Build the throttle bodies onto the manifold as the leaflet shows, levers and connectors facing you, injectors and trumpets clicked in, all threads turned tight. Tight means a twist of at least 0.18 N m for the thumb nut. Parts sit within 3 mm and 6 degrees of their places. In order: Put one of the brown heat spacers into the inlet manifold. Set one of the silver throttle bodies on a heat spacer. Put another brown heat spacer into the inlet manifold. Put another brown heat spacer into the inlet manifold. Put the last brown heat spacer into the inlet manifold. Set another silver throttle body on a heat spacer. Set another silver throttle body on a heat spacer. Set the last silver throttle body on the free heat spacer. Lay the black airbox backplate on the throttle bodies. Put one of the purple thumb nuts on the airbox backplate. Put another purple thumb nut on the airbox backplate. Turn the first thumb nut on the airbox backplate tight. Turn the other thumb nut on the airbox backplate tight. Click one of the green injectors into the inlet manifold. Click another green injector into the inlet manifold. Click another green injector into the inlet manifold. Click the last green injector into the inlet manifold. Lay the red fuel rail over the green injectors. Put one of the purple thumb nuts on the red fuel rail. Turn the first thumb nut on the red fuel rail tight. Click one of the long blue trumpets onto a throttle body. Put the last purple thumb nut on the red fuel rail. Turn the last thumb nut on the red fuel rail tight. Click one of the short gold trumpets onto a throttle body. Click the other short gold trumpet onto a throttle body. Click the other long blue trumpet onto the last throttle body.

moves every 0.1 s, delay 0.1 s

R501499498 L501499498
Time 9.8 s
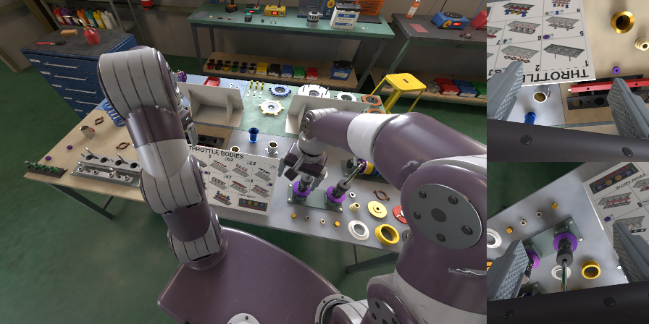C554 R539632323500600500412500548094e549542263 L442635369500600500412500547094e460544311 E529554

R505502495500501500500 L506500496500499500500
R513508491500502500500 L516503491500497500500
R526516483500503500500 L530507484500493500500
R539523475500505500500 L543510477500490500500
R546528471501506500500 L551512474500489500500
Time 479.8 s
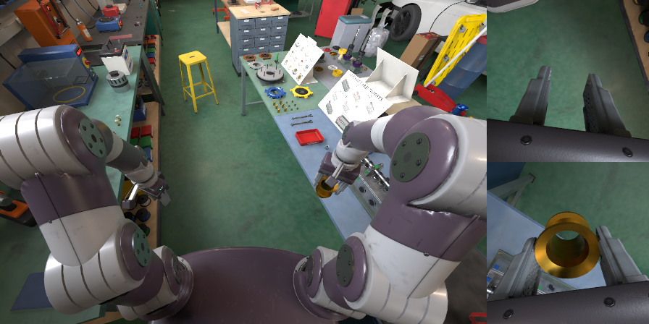C552 R566640327501600500412500547060e549541273 L424661325500600500409500541038e439548285 E500552

B482494500
B477493500
B473492500
B469491500
B465489501
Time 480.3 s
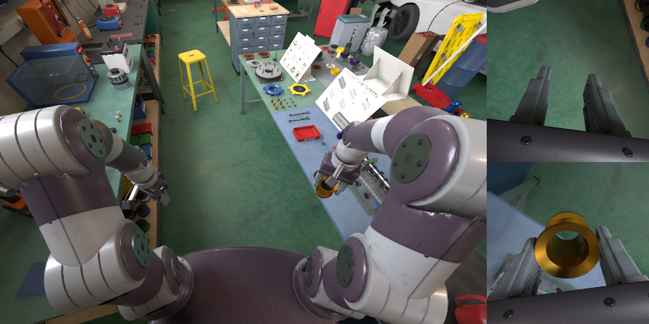C552 R566639327501600500412500547060e549541273 L424660325500600500409500541038e439548285 E500552

B461488501
B457487500
B453486500
B450485500
B447484501
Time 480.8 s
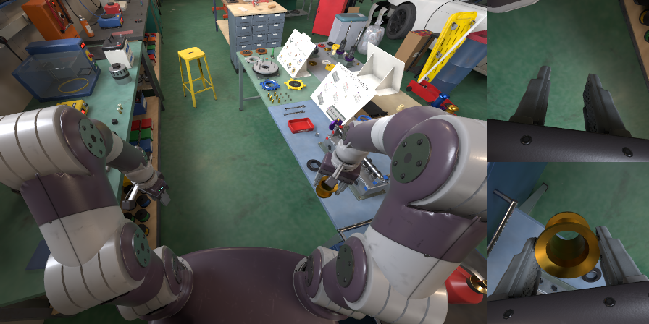C552 R566639327501600500412500547060e549541273 L424660325500600500409500541038e439548285 E500552

B444483501
B441482500
B438481500
B436480500
B433480501
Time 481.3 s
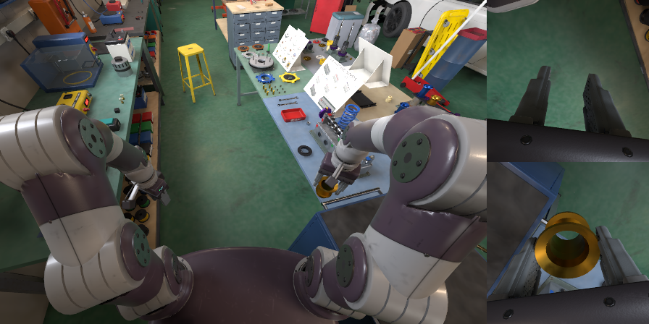C552 R566639327501600500412500547060e549541274 L424660325500600500409500541038e439548286 E500552

B432479501
B429479501
B429478500
B427478500
B427478501
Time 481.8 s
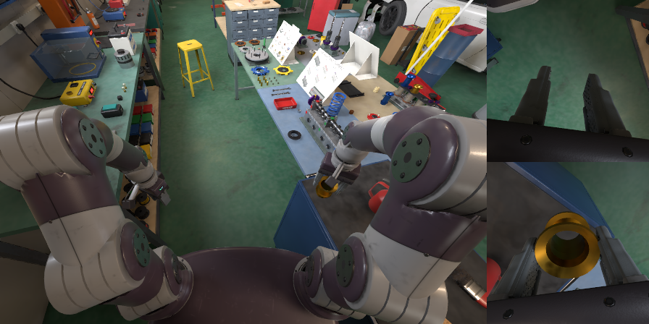C552 R566639327501600500412500547060e549541274 L424660325500600500409500541038e439548286 E500552

B426478501
B426477500
B426477500
B426477501
B427478501
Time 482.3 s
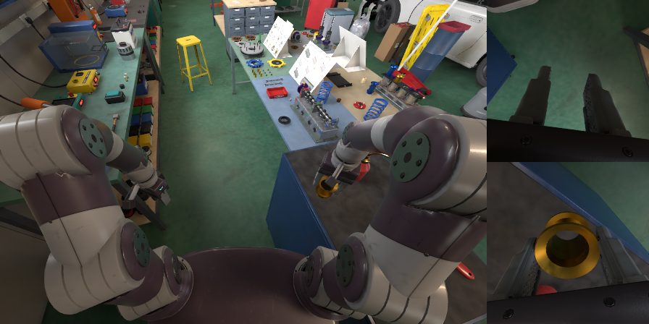C552 R566639327501600500412500547060e549541274 L424660325500600500409500541038e439548286 E500552

B427478500
B428478500
B430479501
B432479501
B433480500
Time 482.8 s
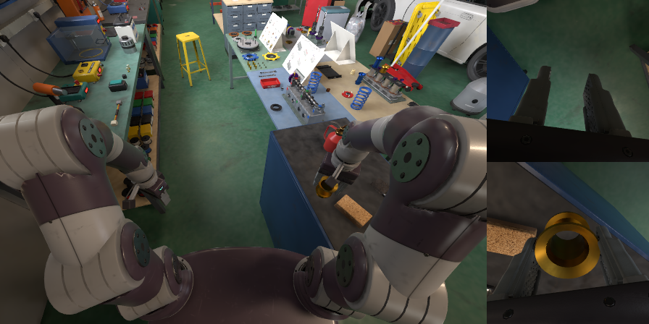C552 R566639327501600501412500547060e549541274 L423660325500600500409500541038e439548286 E500552

B435480500
B437481501
B441482501
B443483500
B446483500
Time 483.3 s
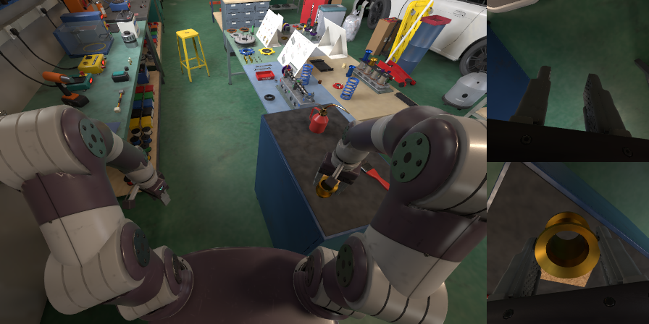C552 R566639327501600501412500547060e549541275 L423660326500600500409500541038e439548287 E500552

B450484500
B453486501
B456487501
B460488500
R499499500 B464489500
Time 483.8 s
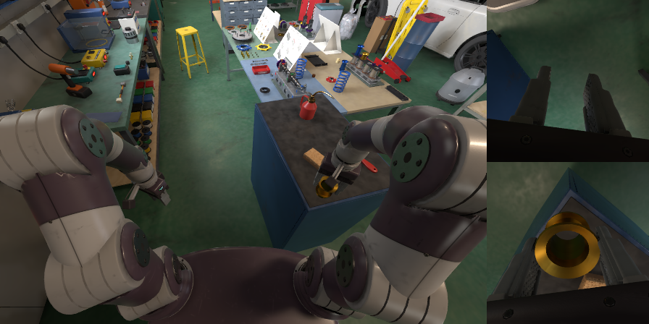C552 R566639327501600501412500547060e550541273 L423660325500600500409500541038e439548285 E500552

B468490500
B472492500
B476493500
B481494500
B486495500
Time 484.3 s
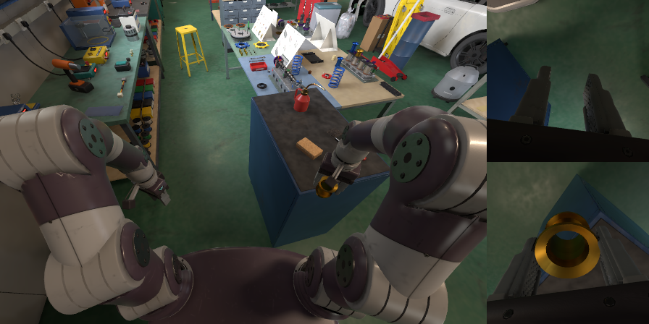C552 R566639327500600501412500547060e549541275 L423660325500600500409500541038e438548287 E500552

B490497500
B494498500
B498498500
B501495501
B502489501
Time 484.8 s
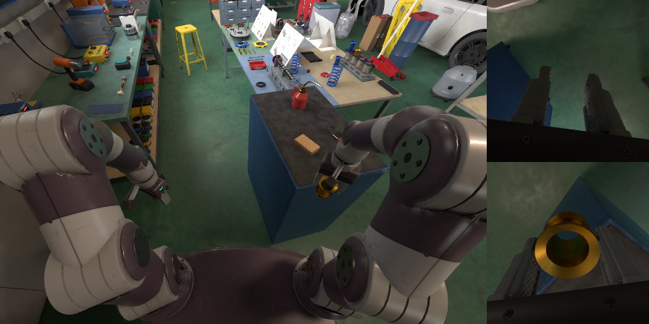C552 R566639327501600501412500547060e549541274 L424660325500600500409500541038e439548286 E500552

B502482500
B502476500
B503469500
B504463501
B504458501
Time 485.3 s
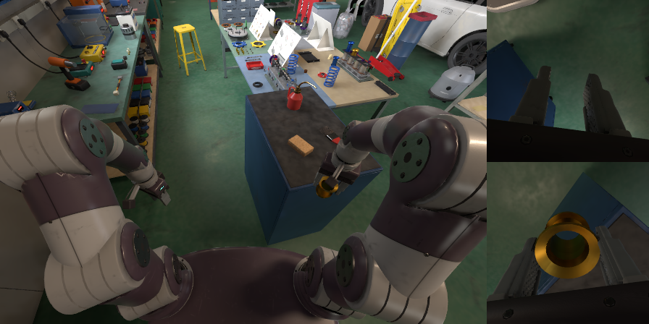C552 R566639327501600500412500547060e552541275 L424660325500600500409500541038e442548286 E500552

B504453501
B505447500
B506442501
B506439501
B506435501
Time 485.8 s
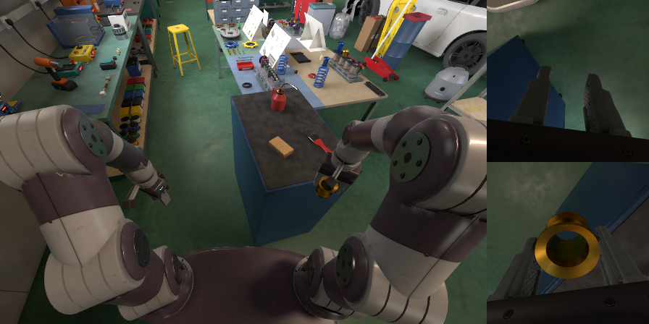C552 R566639327501600500412500547060e550541274 L424661325500600500409500541038e440548286 E500552

B507432501
B507430501
B507427501
B507426501
B508425501
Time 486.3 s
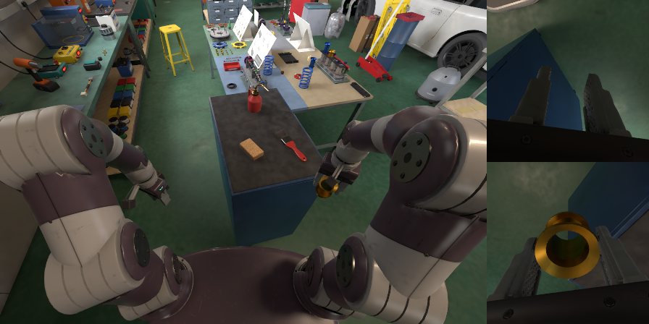C552 R566639327501600500412500547060e550541274 L424661325500600500409500541038e439548286 E500552

B508425501
B508425501
B507426501
B507428501
B507430501
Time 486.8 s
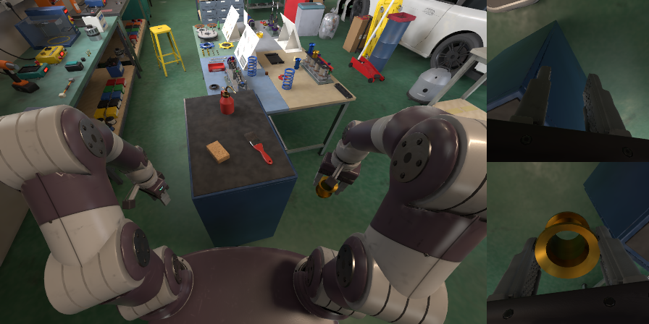C552 R566639327501600500412500547060e549541274 L423660325500600500409500541038e439548286 E500552

B507432501
B506434501
B506439501
B506443501
B505447501
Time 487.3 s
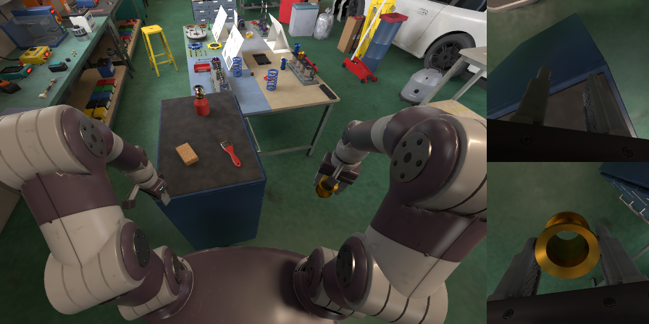C552 R565639327500600500412500547060e551541274 L423660325500600500409500541038e441548286 E500552

B505452501
B504458501
B504463501
B503469500
B502476500
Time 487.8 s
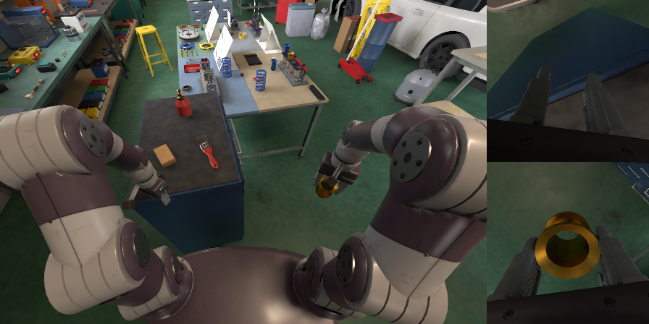C552 R565639327500600500412500547060e548541274 L423660325500600500409500541038e438548286 E500552

B502482500
B501489500
B501495500
B502495500
B505488500
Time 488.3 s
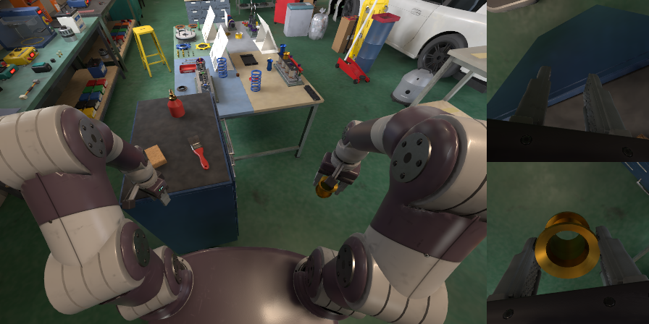C552 R565639327500600500412500547060e548541274 L423660325500600500409500541038e438548286 E500552

B509478500
B514468500
B518459499
B521452499
B524446499
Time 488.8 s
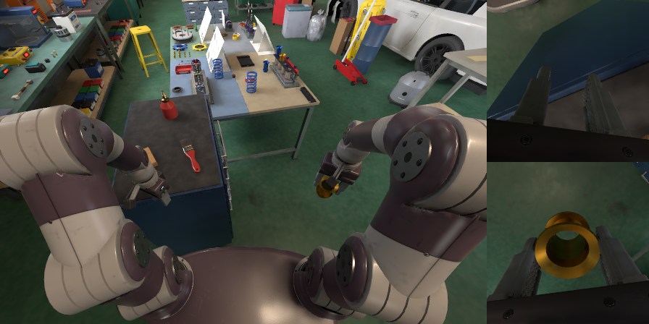C552 R567639327501600501412500547060e550541275 L424660325500600500409500541038e440548286 E500552

B526441500
B528438500
B528437499
B528437499
B527438499
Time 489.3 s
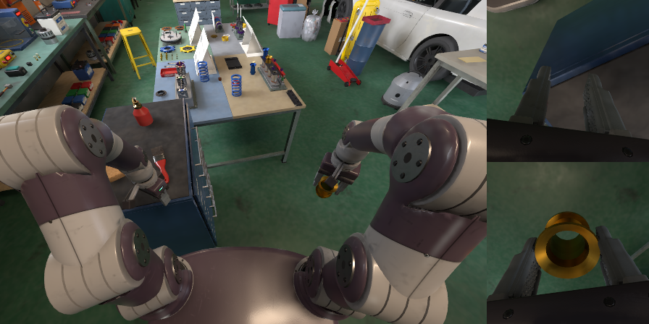C552 R566639327501600500412500547060e549541274 L424660325500600500409500541038e439548286 E500552

B526441499
B523446499
B521452500
B518460500
B514468499
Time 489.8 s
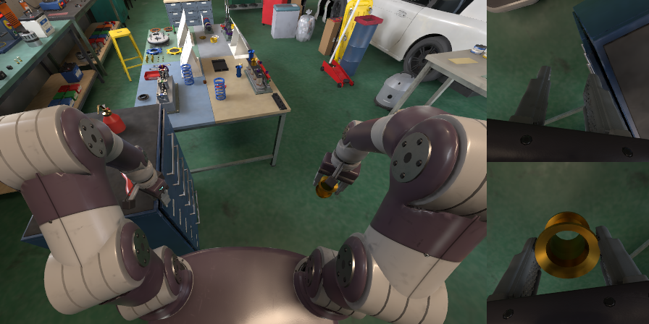C552 R565640327500600500412500547060e548541273 L423660325500600500409500541038e438548285 E500552

B510477499
B506487500
hold
hold
hold
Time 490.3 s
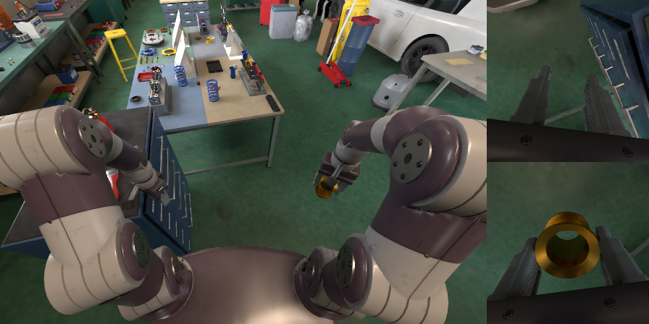C552 R565639327500600500412500547060e548541273 L423660325500600500409500541038e438548285 E500552

hold
hold
hold
hold
hold
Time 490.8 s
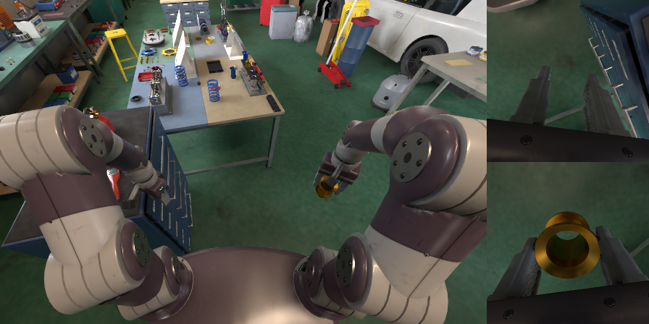C552 R566639327501600500412500547060e549541274 L423660325500600500409500541038e439548286 E500552

hold
B502499500
B506497500
B511494500
B515490500
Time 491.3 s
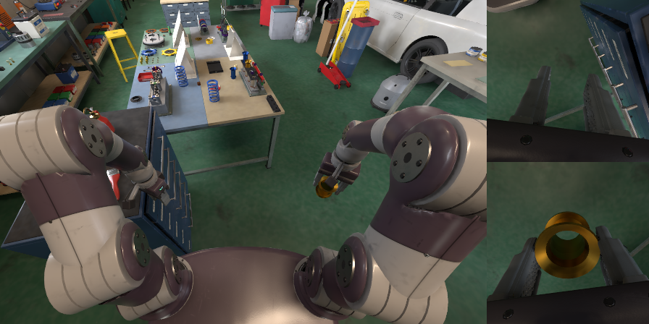C552 R566639327501600501412500547060e550541275 L424660326500600500409500541038e439548287 E500552

B520487500
B525485499
B529483499
B532481500
B537478500
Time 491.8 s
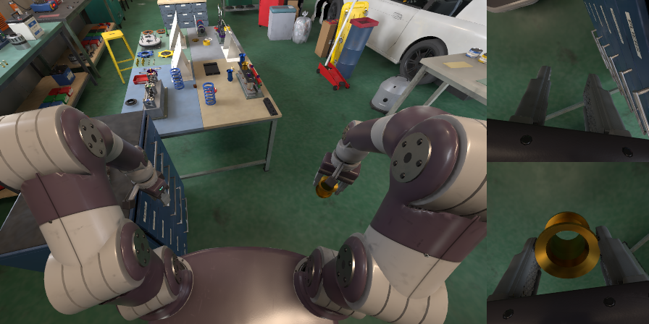C552 R566639327501600501412500547060e550541276 L424660325500600500409500541038e440548288 E500552

B541475499
B545473499
B548472499
B551469499
B554467499
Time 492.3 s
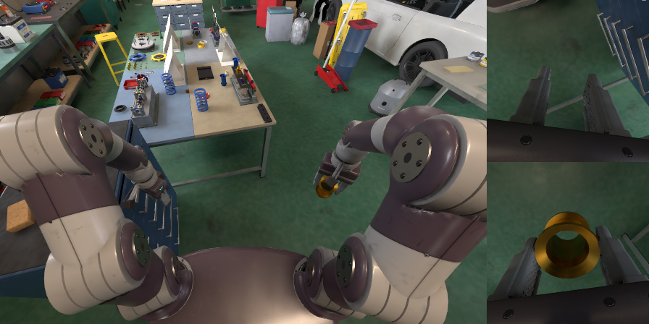C552 R566639327501600501412500547060e549541274 L424660325500600500409500541038e439548286 E500552

B556466500
B560465499
B561464499
B562463499
B564461499
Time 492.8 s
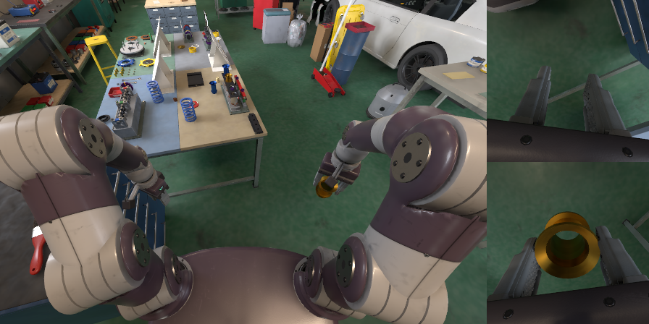C552 R566639327501600500412500547060e551541277 L424660325500600500409500541038e441548289 E500552

B565461499
B565461499
B566460499
B566460499
B566461499
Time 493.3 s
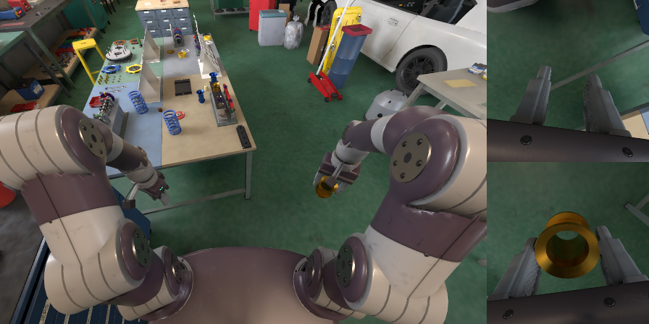C552 R566639327501600500412500547060e551541278 L424660325500600500409500541038e441548290 E500552

B565461499
B564461499
B562463499
B561464499
B559465499
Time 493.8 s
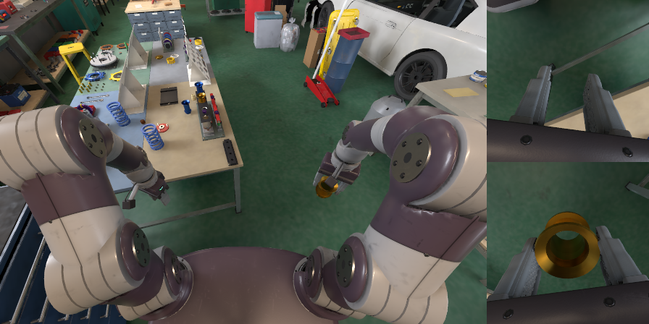C552 R566639327500600500412500547060e551541277 L423660325500600500409500541038e440548289 E500552

B557466499
B554468500
B551469500
B547471499
B544473499
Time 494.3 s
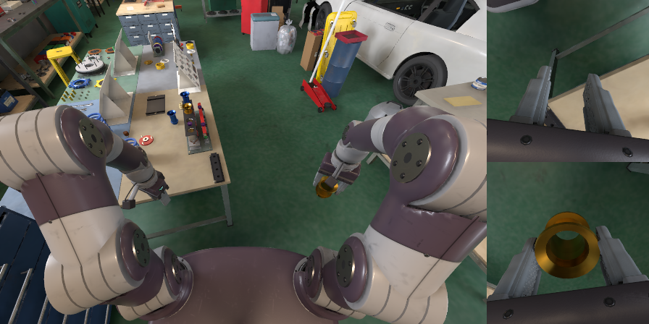C552 R566639327501600500412500547060e550541276 L423660325500600500409500541038e440548288 E500552

B541476499
B538478500
B533480500
B529482500
B524485499
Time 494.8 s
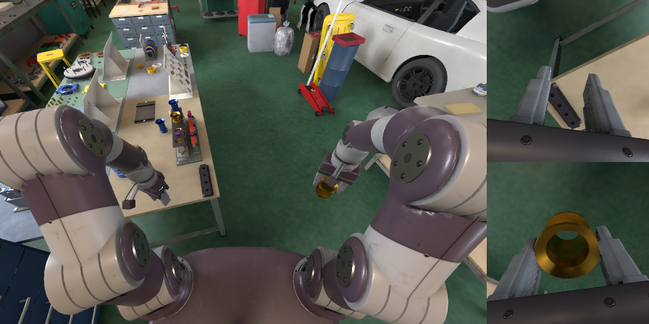C552 R566639327501600500412500547060e549541273 L423660325500600500409500541038e439548285 E500552

B520488499
B515491500
B511494500
B506497500
B502498501
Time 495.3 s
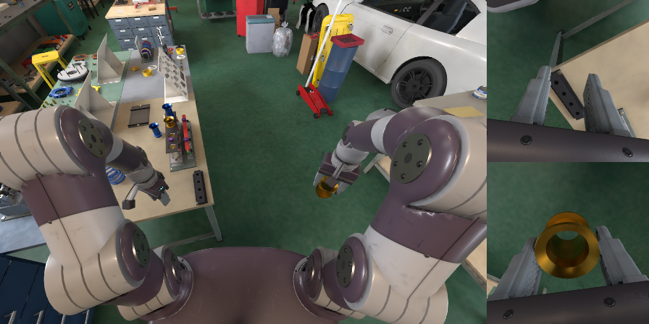C552 R566639327500600500412500547060e549541273 L423660325500600500409500541038e438548285 E500552

B502496505
B505491511
B508486518
B511481524
B515477530
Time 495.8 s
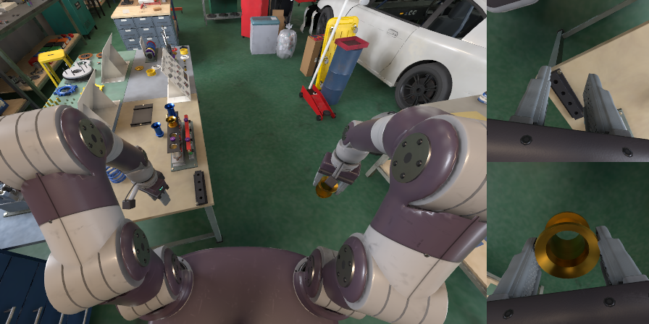C552 R566639327501600501412500547060e550541275 L424660326500600500409500541038e440548287 E500552

B518472536
B520468542
B523464547
B526460553
B529456558
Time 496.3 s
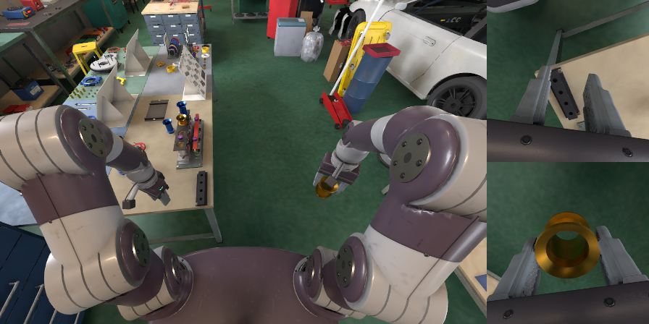C552 R566639327501600501412500547060e551541277 L424660326500600500409500541038e441548287 E500552

B531453562
B533450566
B535447570
B538444574
B539442576
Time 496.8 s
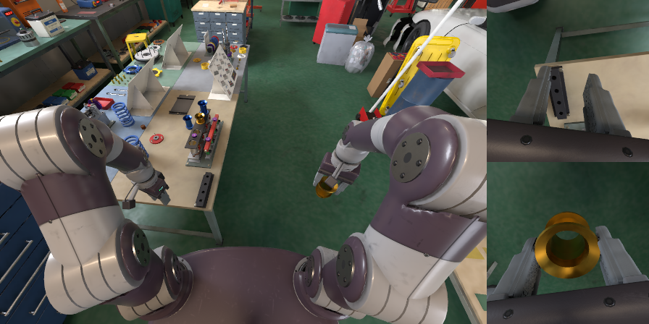C552 R566639327501600501412500547060e549541275 L424660325500600500409500541038e439548287 E500552

B540441579
B542439582
B542439583
B543437583
B544437584
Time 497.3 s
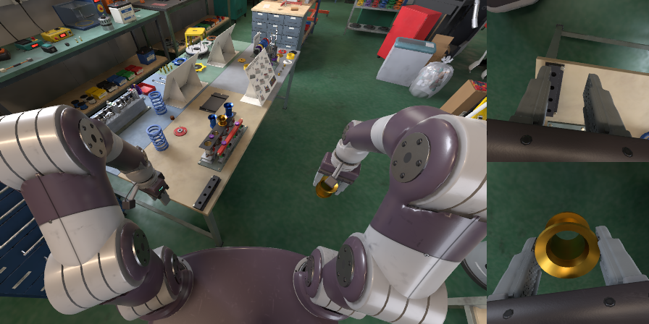C552 R566639327501600500412500547060e551541278 L423660325500600500409500541038e441548287 E500552

B543437584
B543437584
B543438583
B542439581
B541440580
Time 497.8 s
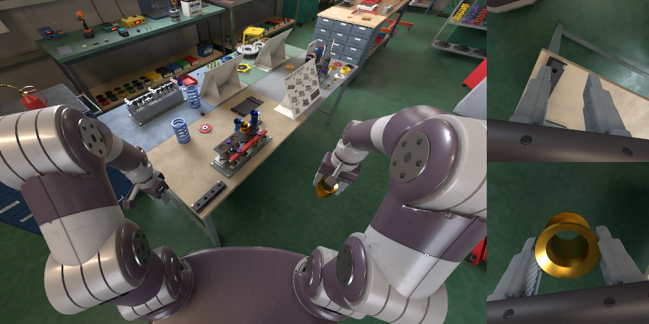C552 R566639327500600500412500547060e549541275 L423660325500600500409500541038e438548287 E500552

B539442577
B538445574
B535448570
B534449567
B531452563
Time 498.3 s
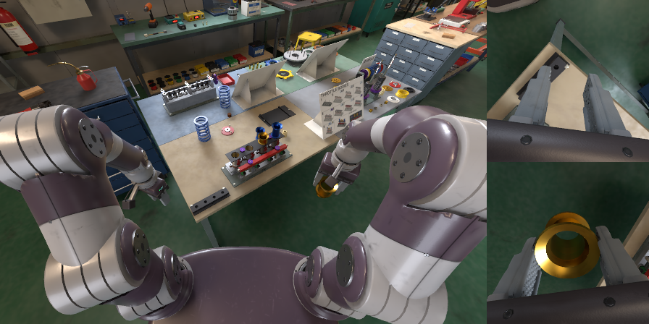C552 R565639327500600500412500547060e548541274 L423660325500600500409500541038e438548286 E500552

B529456558
B526460553
B524464548
B521468542
B518472537
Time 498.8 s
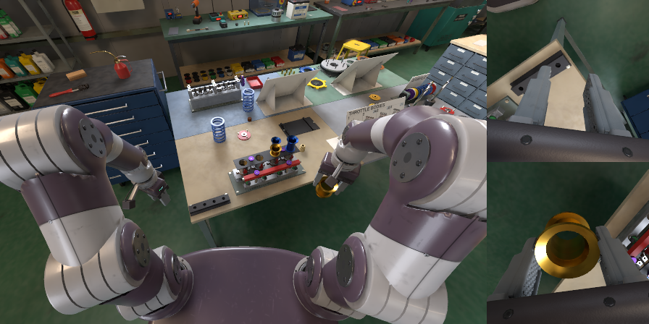C552 R565640327500600500412500547060e548541274 L423660325500600500409500541038e438548286 E500552

B514476531
B511481525
B509486518
B506491511
B503495506
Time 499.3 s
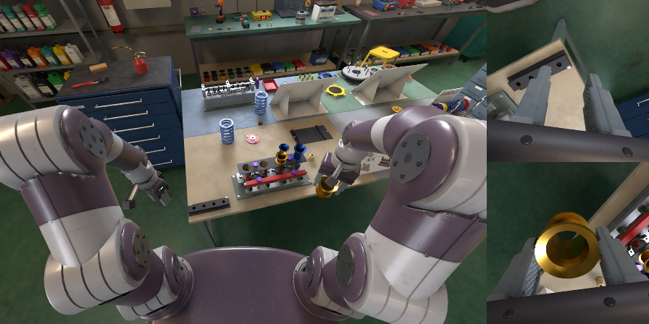C552 R565639327500600500412500547060e549541274 L423660325500600500409500541038e438548286 E500552

B505495506
B514490512
B526483522
B537475532
B545470539
